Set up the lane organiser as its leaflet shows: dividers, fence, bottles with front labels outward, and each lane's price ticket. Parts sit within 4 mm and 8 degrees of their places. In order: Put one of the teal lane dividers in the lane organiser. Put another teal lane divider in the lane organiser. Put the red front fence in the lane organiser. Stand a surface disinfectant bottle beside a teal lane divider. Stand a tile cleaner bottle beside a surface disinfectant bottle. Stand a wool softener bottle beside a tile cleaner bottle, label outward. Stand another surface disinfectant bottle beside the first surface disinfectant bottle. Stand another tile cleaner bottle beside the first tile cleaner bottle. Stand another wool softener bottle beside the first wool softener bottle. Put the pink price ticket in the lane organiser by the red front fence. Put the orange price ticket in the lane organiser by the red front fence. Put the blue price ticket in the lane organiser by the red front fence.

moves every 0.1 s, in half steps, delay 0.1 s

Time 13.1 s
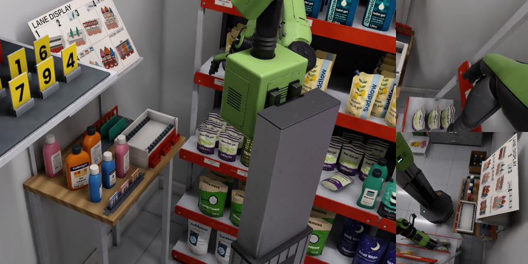C535 R540746693500600500438500579096t515488623i521606624m504606625r487607622e585632662

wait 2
Ri501500500r500489501
Ri502500500m501500500r500458494
Rm502500500r502437467
Rm502500500r503452448
Ri501500500r502481459
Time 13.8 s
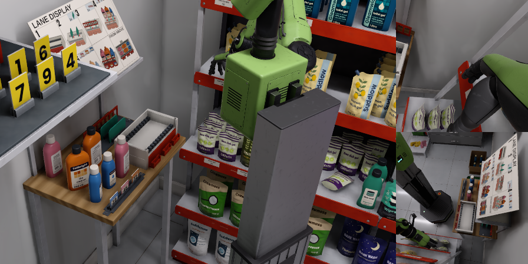C535 R540746693500600500438500579096t515488623i523605624m505606625r488560612e585632662

Rr501497481
Rr500499493
Rt500501500i500499500m500499500r500500495
R498490496502494500500t500509501i500488501m500491500
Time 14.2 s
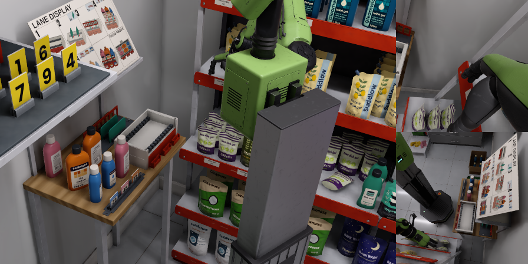C535 R540746693500600500438500579096t515488623i524605624m506606625r490539569e585632662

R496474490504486498500t500511501i500485501m500488500
R493462482506476496500t500514501i500487500m500488500
R491458478508468492500t500512500i500489500m500488500
R489456478512462490500t500512500i500488500m500488500
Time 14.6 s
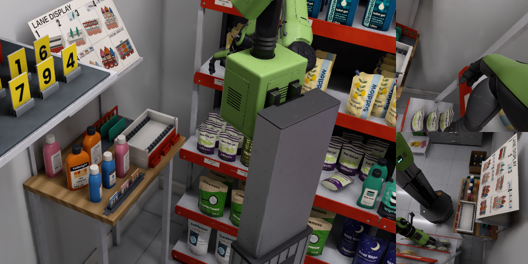C535 R539742692501600502433499574081t515498624i524592625m506596625r490540566e588629661

R487456475515456487500t500513500i500488500m500488500
R489460476517454485500t500512500i500488500m500488500
R493464476519454485500t500510500i500488500m500488500
R497470476519454485500t500509500i500490500m500488500
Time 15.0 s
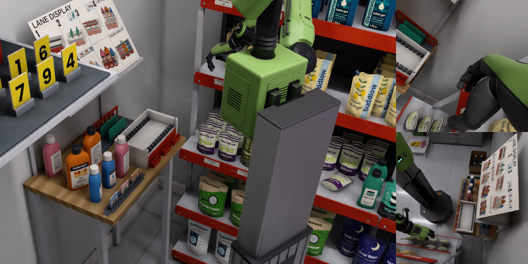C535 R537732687508599515412500548046t515516624i524575625m506579625r490540566e591622657

R501476478519454485500t500509500i500495500m500495500
R501482480521454485500t500503500i500497500m500495500
R501486482521454485500t500504500m500496500
R501490480521454485500t500503499i500497499m500498499
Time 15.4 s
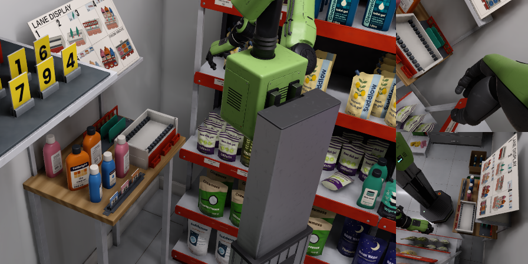C535 R537727683510594532402505517027t515525625i524566625m506568625r490540566e593618653

R503492482521456485500t501513496i499493498m500494497r500500498
R503494484521458485500t500504499i500499499m500498499r500500499
R503494486519458485500t501508498i500497499m500496499r500500498
R500498488512470488500t501511497i499495499m500494499r500500497
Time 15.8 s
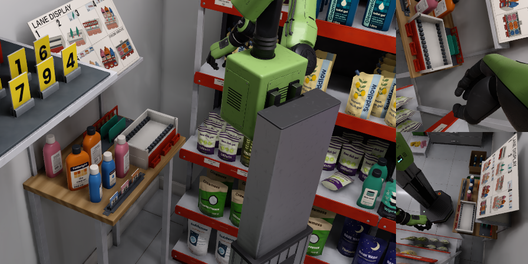C535 R537725680508587549402516486013t516534622i523560624m506563623r490540565e595616652

Ri499495499
Rt499490503i501506502m500505502r500500503
R500500500500500500500
Rr500500503
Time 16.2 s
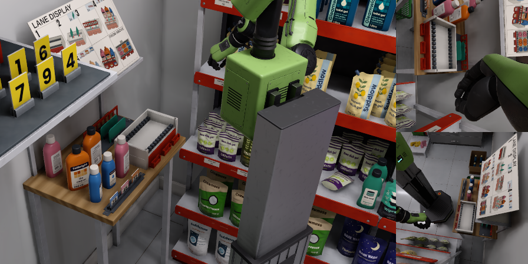C535 R537724679505584555406522474003t516540621i523558624m506559623r490540563e594615651

hold
B497500501
B488500503
B476500506
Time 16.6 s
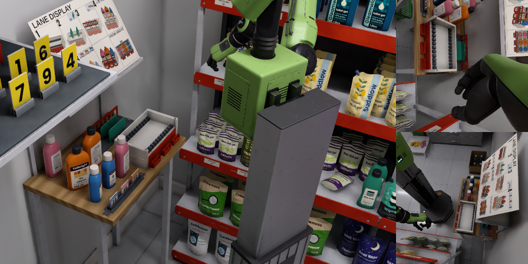C535 R537724678505584555406522474021t515529624i524565625m506565625r490540566e595616651

R504496494 B463500508
B453500511
B445499513
B438499515
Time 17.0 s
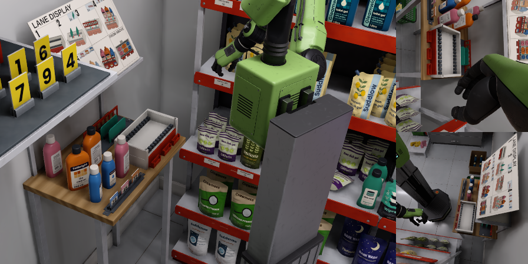C535 R543725667504584554407522472021t515529624i524565626m506565625r490540566e601616641

B434499515
B433499515
B434499516
B437499514
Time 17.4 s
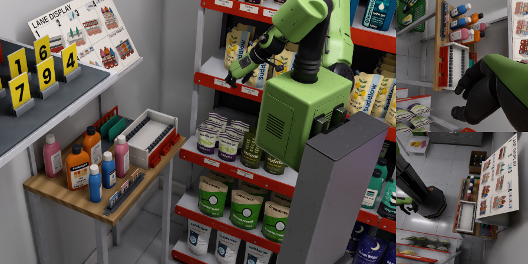C535 R554724645501584555408522468021t515529624i524565625m506565625r490540566e614616622

B444499513
B452499511
B462500508
B472500505
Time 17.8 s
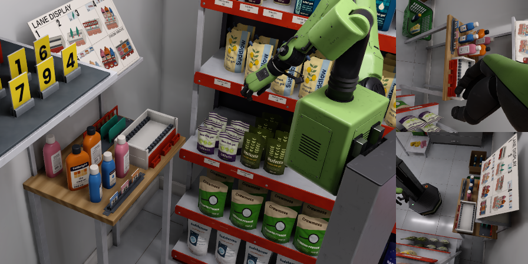C535 R566724625499583555409522464021t515529624i524565625m506565625r490540566e626616605

B485500503
B497500505
B507500511
B514500523
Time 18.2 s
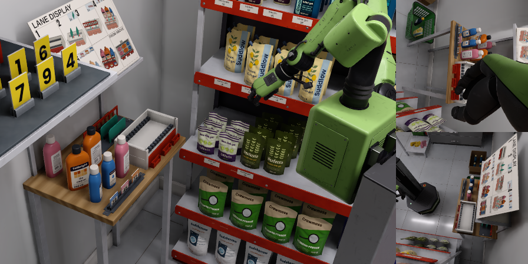C535 R570724619498583555410522463021t515529624i524565625m506565625r490540566e630616600

R494502504 B520500536
B526501547
B532502558
B537502566
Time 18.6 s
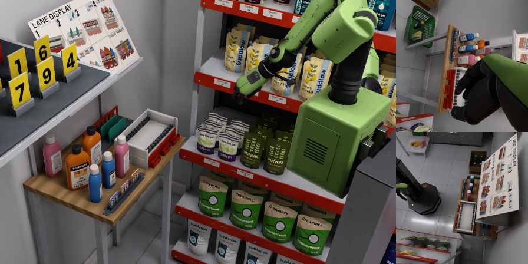C535 R556724621494584555413522457021t515529624i524565626m506565625r490540566e614616607

R494500500 B540503571
B543503576
R498500498500498500500 B545503579
B546503580
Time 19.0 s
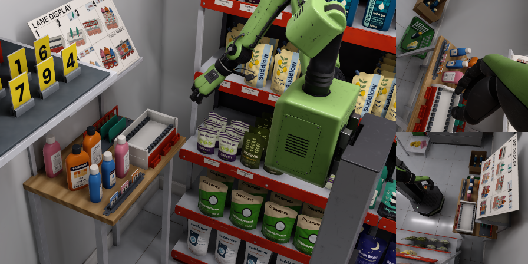C535 R514724617482584552425522438021t515529624i524565626m506565625r490540566e577615615

R498498498 B545503580
B543503577
B540503571
B536503564
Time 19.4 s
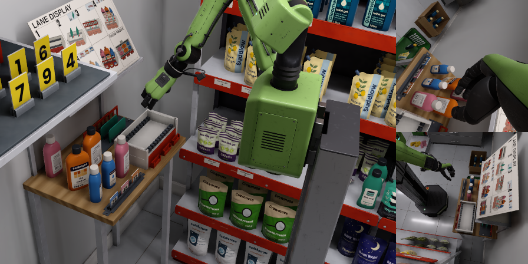C535 R472724604470584546442522422021t515529624i524565625m506565625r490540566e535615616

B532502555
B526502544
B520501534
R506500500 B513501523
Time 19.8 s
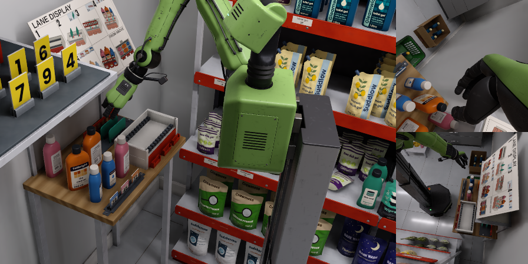C535 R444724587463584540456522413021t515529624i524565626m506565625r490540566e504615611

B506501511
hold
hold
R503512518492506504500 B500500500
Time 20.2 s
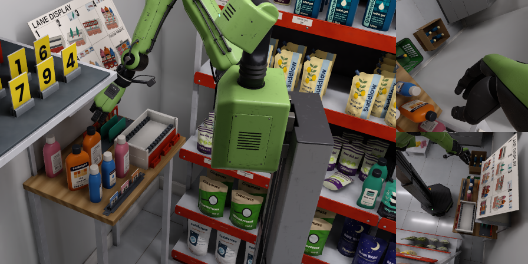C535 R438724582462584539459522411021t515529624i524565626m506565625r490540566e497616609

R499530536486512505500
R498548560480520509500
R503556576478526511500
R511560586479530515500
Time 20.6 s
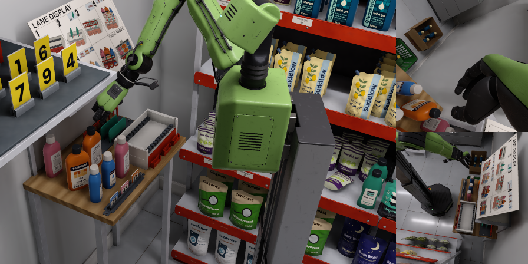C535 R438730589461585534451513413021t515529624i524565626m506565625r490540566e502626622

R517560587483530517500
R517558585485532517500
R515558585489534516500
R515558587493536516500
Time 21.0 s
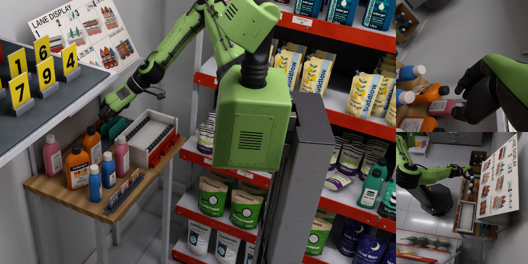C535 R441742607458585531433494426021t515529624i524565626m506565625r490540566e523654640

R515558589495536516500
R515556589497538516500
R511556588499540514500
R507556588500542512500
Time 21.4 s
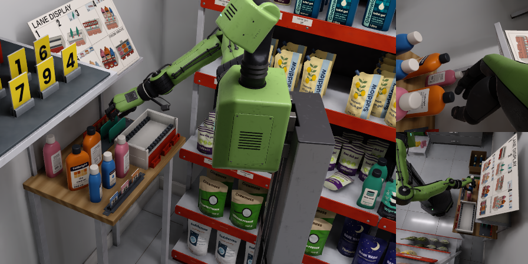C535 R444754626458582539418483446021t515529624i524565626m506565625r490540566e543681642

R499554588500544510500
R493548584500542508500
R487544578500540506500
R486534562500534504500
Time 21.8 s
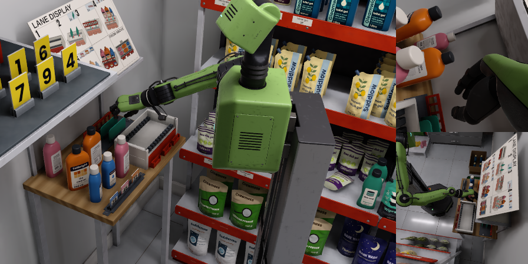C535 R445766645466579550407476474021t515529624i524565626m506565625r490540566e551704634

R486524544500526502500
R491510524500514502500
hold
hold
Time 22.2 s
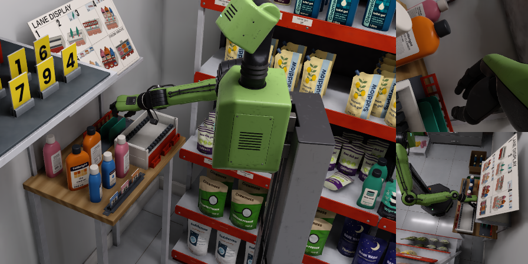C535 R443771655474579555404474492021t515529624i524565626m506565625r490540566e549716628

hold
hold
hold
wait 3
R491508516498512500500
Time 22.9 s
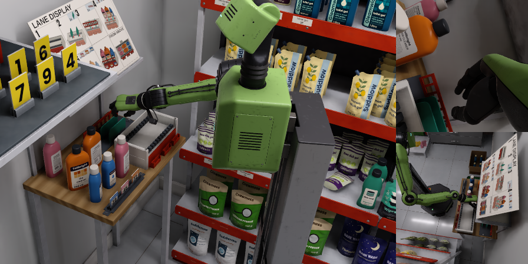C535 R443771656474579555404474492021t515529624i524565626m506565625r490540566e549716628

R485518535496524500500
R476528551494534500500
R472534561492540496500
R472540565488546492500
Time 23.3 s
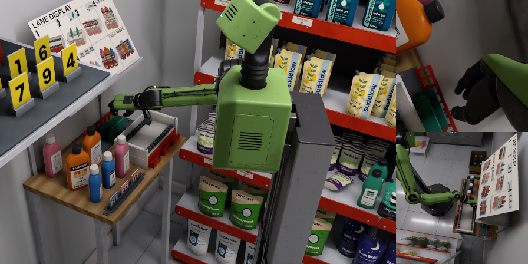C535 R441775662482581556404474507021t515529624i524565626m506565625r490540566e543722623

R474542563486544487500
R480546549487534485500
R489550536489524486500
R497546520490514490500
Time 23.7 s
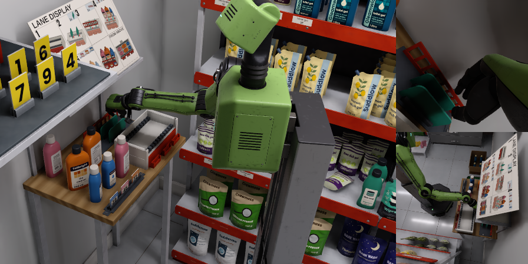C535 R437783673503586552408482535021t515529624i524565626m506565625r490540566e523729615

R502534510494506496500
R504518504498502498500
R502504502
R500500500500500500500
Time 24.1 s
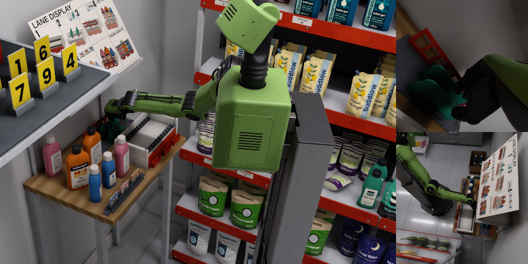C535 R436792676513588545410490543021t515529624i524565626m506565625r490540566e514729612

hold
R500502500
R500514498498498502500
R498530496496498502500
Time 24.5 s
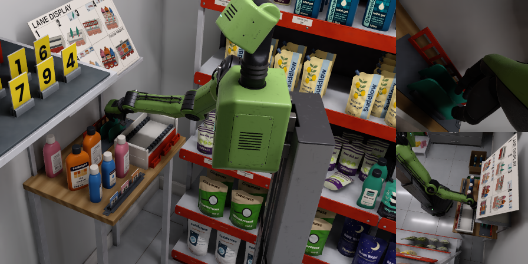C535 R436793676513588545410491543021t515529624i524565626m506565625r490540566e514729612

R498536496496498502500
R498534496498498502500
R500520498498498502500
hold
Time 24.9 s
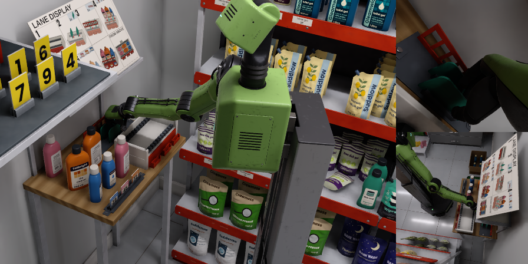C535 R436800676511589543410490542021t515529624i524565626m506565625r490540566e510729610

hold
Rt500505500i500495500m500496500
Rm500495500
Rt500505500i500494500m500495500
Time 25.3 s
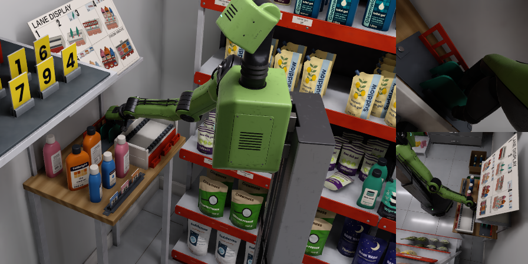C535 R436800676510590543410490542017t515531624i524562626m506563625r490540566e509729609

Rt500504500i500494500m500495500
Rt500504500i500494500m500495500
Rt500504500i500494500m500495500
Rt500504500i499499499m500495500
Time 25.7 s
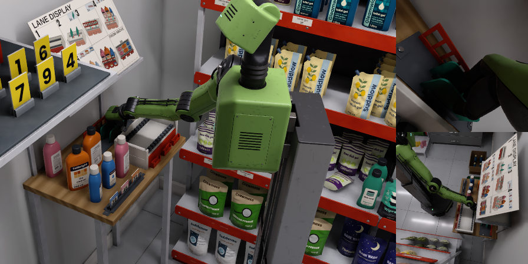C535 R436800676510590543410490542006t515536624i524556626m506557625r490540566e509729609

Rt500504500m500495500
Rt500501499i499496499m500499499
R502500500t500505498i499493499m500498498r500500499
Rt501510496i499492498m500495497r500500497
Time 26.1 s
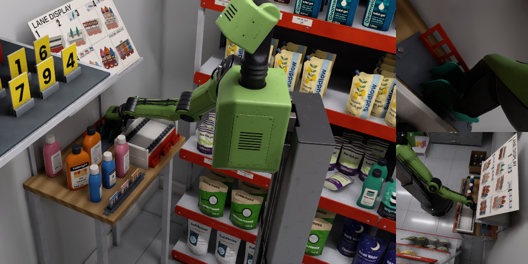C535 R436800676510590543410490542002t515538624i524555626m506554626r490540566e509729609

Rt501513496i498492497m500494497
Rr500500497
R502498500500500500500r500500497
R502486500r500500497
R500472500502502500500r500500497
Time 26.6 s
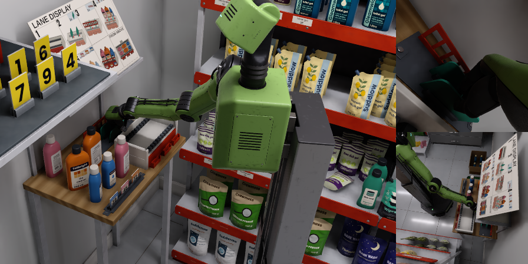C535 R436800676510590543410490542000t516539624i524554626m507554625r490540562e509729609

R500466500504500500500
R502466502506498500500r500501497
R510468506510490504500
R513468515516482507500
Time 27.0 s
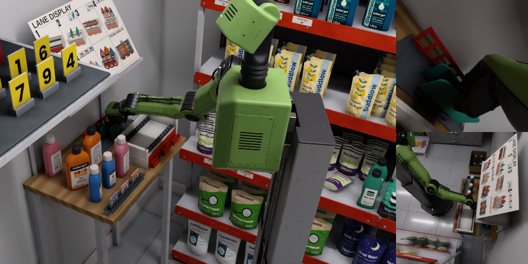C535 R436794676510588546410489542000t515539624i524553626m507554625r490541558e514729611

R521468519520476507500m499494497r500501499
R527466521522470507500
R529466519522468505500
R529468519522468503500r500501499
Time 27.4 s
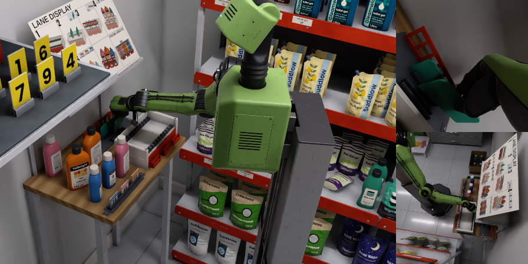C535 R440787680498582558405480524000t515539624i524553626m507554625r490542557e527728617

R529468519520466501500
R531470519520466499500
R533468517518466497500
R535468517518466495500
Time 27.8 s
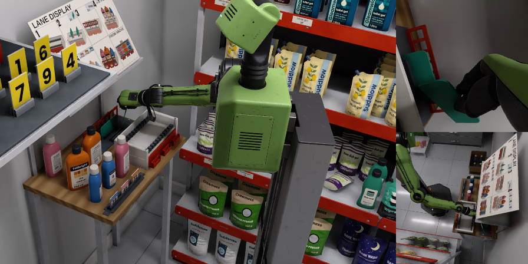C535 R446780685482572567403478498000t515539624i524553626m506554625r490543556e539722624

R535468517518466493500
R533468517516466491500
R533468517516466491500
R535468517516466489500
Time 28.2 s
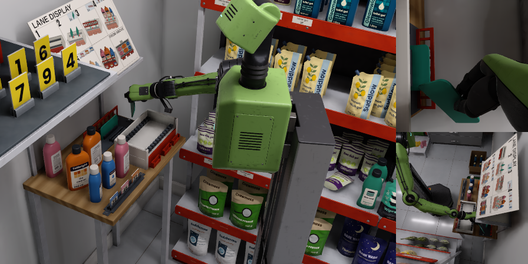C535 R452774688469565570405483474000t515539624i524553626m506554625r490543556e546711631

R535470517515468485500
R535468517515468483500
R533470517513468480500
R533468519513470480500
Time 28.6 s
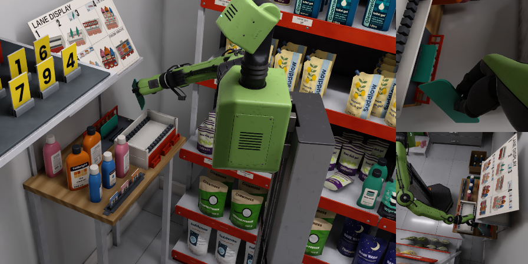C535 R459767692457560567415498448000t515539624i524553626m506554625r490543556e549698637

R531470517513470478500
R531468517513472478500
R531468519511472476500
R531470521511472474500
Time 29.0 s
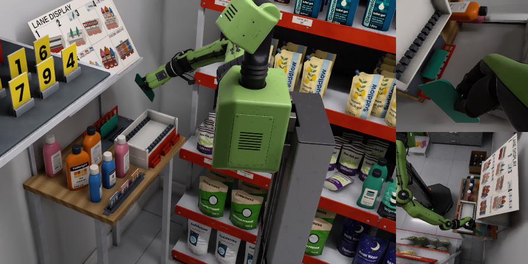C535 R466760696452561563429516431000t515539624i524553626m506554625r490543556e546685641

R531474523509474472500i499494498
R531472523509476470500
R527474521509478472500
R521478517507482476500
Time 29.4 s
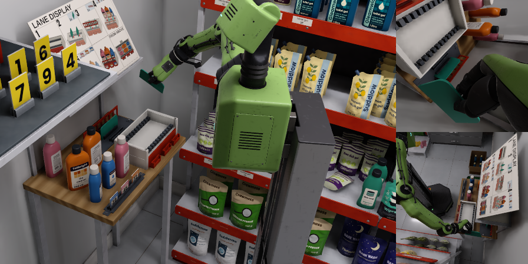C535 R472755700452565558446531421000t515539624i524554626m506554625r490543556e539674643

R512486510505490486500
R504494504502496494500
hold
hold
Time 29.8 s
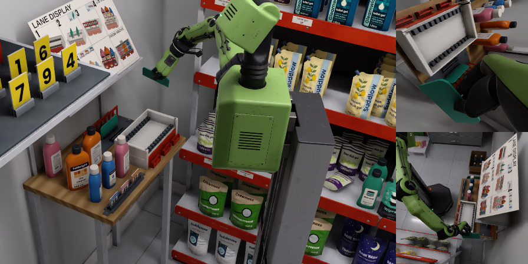C535 R475752703455569556460541418000t515539624i524553626m506554625r490543556e534670643

hold
R498508498e500508500
R500522498e500522500
R500538500e500536500
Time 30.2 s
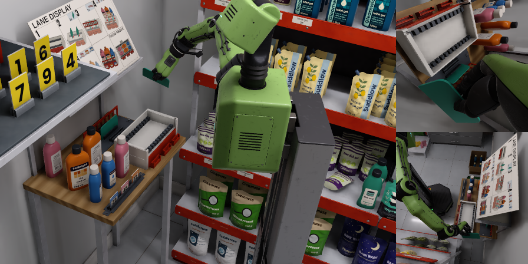C535 R475753703455569556460541418000t515539624i524553626m506554625r490543556e534670643

R500550502e502546500
R500556502e502548500
R500552502e502548500
R498550502e502546500
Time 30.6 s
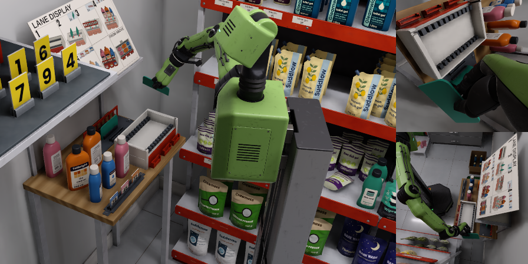C535 R476762703455569557460541418000t515539624i524553626m506554625r490543556e534680643

R498548502e500546500
R498546502e500546500
R498546502e500544500
R498540502e498544500
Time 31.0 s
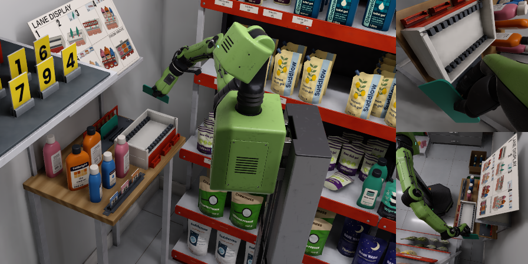C535 R476772703455569557460542418000t515539624i524553626m506554625r490543556e534690643

R498526502e496534500
R500510502
hold
hold
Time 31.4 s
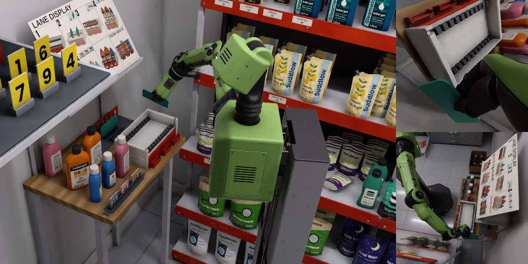C535 R475778703455569556460541418000t515539624i524553626m506554625r490543556e534697643

hold
hold
R491492484492494498500
R485480465484486493500
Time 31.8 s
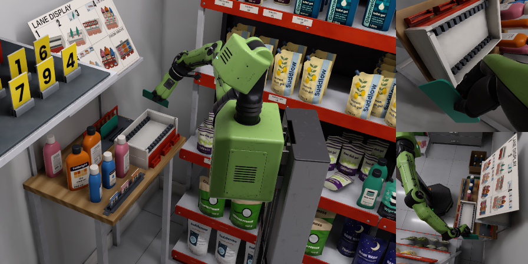C535 R476778703455569556461541418000t515539624i524553626m506554625r490543556e534697643

R484470455478482489500
R488466454474484487500
R498470454470492489500
R510480454468498491500
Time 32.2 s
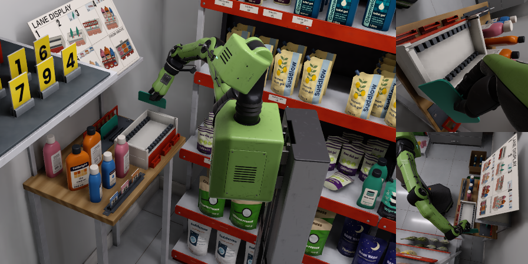C535 R473773695454579541472531409000t515539624i524553626m506554625r490543556e529693642

R518490457468504491500
R522496457468508493500
R524502457468512493500
R522510457468512493500
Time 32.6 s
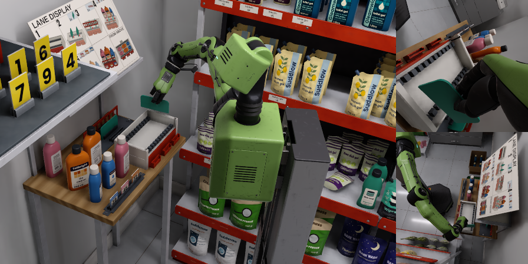C535 R476771684461590520471508405000t515539624i524553626m506554625r490543556e529693642

R516522459474512493500
R509534462484512497500
R501538476494510502500
R494532488502506506500
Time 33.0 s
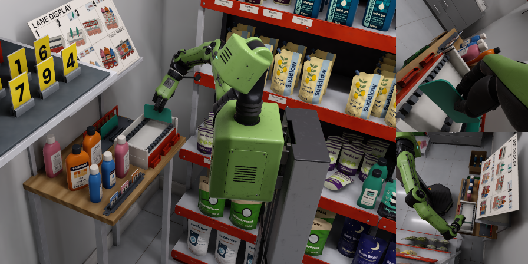C535 R479776676465593509463495407000t515539624i524553626m506554625r490543556e533695643

R494518494504502504500
R496506498
hold
R500500500
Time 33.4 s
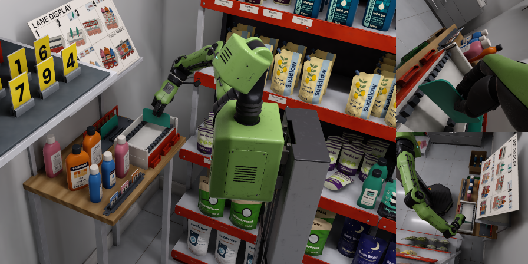C535 R478780674463592511461496408000t515539624i524553626m506554625r490543556e534697643

R500500500
R496504502504502502500
R490508502506502502500
R488508502508502502500
R490510502506502500500
